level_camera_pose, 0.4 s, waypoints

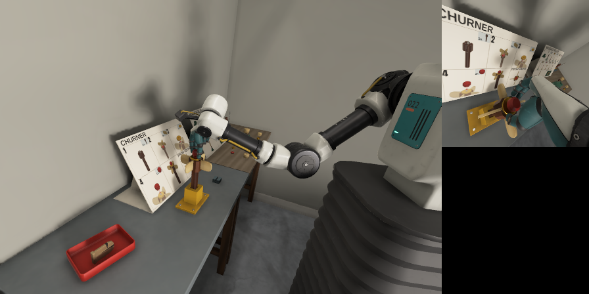R -58 331 716, 0 100 0, -37 0 93, 41, tips 14 19 124, 24 74 125, 6 75 125, -10 40 59, -21 39 54. Base. Camera 563, 4 38 92, 99 -11 0
R485583429500600500463500593041t500500500i500500500m500500500r500500500l500500500 B500500500

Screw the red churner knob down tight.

R485583429500600500423500564041t501501500i500501500m500500501r500501505l500500503
